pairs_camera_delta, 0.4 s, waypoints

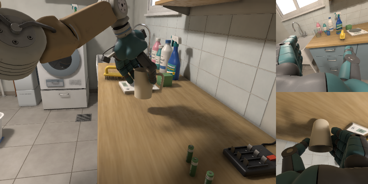R 20 -68 721, 37 72 59, -60 -30 74, 68, tips 0 -53 180, 43 41 183, 14 41 183, -14 41 183, -43 41 183. L -574 -275 1115, 91 -4 41, 36 56 -75, 156, tips 0 97 180, 43 -93 183, 14 -93 183, -14 -93 183, -43 -93 183. Camera 1247, 4 -93 -36

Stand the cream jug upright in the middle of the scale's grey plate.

R: position x=+3 y=-58 z=+147 rotation rx=+1.3 ry=-15.4 rz=-5.9 grip=-15 thumb thumb_x=+0 thumb_y=+19 thumb_z=-2 index index_x=+0 index_y=-8 index_z=-1 middle middle_x=+0 middle_y=-8 middle_z=-1 ring ring_x=+0 ring_y=-8 ring_z=-1 little little_x=+0 little_y=-8 little_z=-1 | L: position x=+0 y=+0 z=+0 rotation rx=+0.0 ry=+0.1 rz=-0.1
